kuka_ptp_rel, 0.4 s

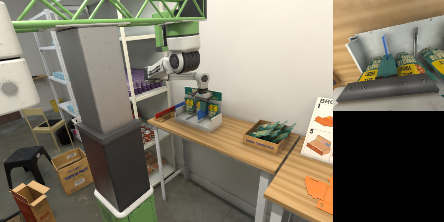R joints -79 73 105 109 -69 -82 -30, 687 140 118, 1 1 -100, 5 100 1, 3. Torso joints 564. Base. Camera -354 -544 631, 65 66 -38, 68 -73 -9

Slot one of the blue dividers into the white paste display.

PTP_REL {A1 0.13, A2 -0.59, A3 0.79, A4 -0.84, A5 0.73, A6 0.77, A7 0.30}
GRIP(0.3)
